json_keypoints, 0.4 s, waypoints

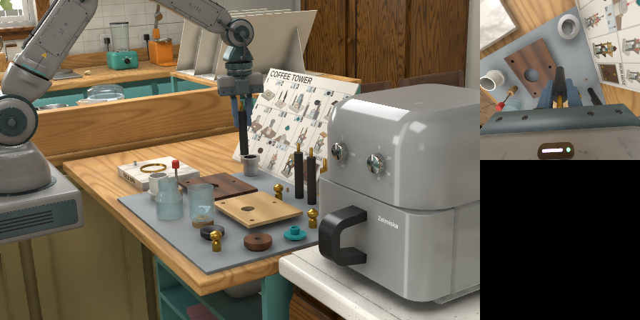R 607 -90 1073, 1 -1 -100, 94 -34 2, 21. Base. Camera -154 -1482 1422, 46 85 -27, 87 -48 -5
{"arm": {"points": [605.3, -88.4, 1192.5, 587.6, -82.8, 1072.2, 626.0, -96.7, 1072.8]}, "base": [0.0, 0.0, 0.000]}

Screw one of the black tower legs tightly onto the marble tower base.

{"arm": {"points": [525.3, 43.6, 1192.6, 516.5, 41.8, 1072.6, 536.4, 43.7, 1072.7]}}
